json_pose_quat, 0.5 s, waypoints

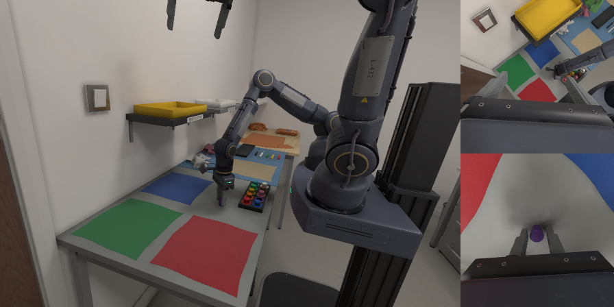R 442 36 24, 0 0 -100, 70 -71 0, 35. L 477 245 605, 40 -41 -82, -70 -71 0, 110. Base. Camera 201 780 480, 27 -91 -31, -95 -31 8
{"right": {"position": [0.442, 0.036, 0.024], "rotation": [0.000, 0.926, 0.379, -0.001], "gripper": 0.035}, "left": {"position": [0.477, 0.245, 0.605], "rotation": [0.116, 0.882, -0.363, 0.277], "gripper": 0.110}, "base": [0.000, 0.000, 0.000]}

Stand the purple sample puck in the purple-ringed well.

{"right": {"position": [0.442, 0.036, 0.040], "rotation": [0.000, 0.926, 0.378, 0.000], "gripper": 0.019}}
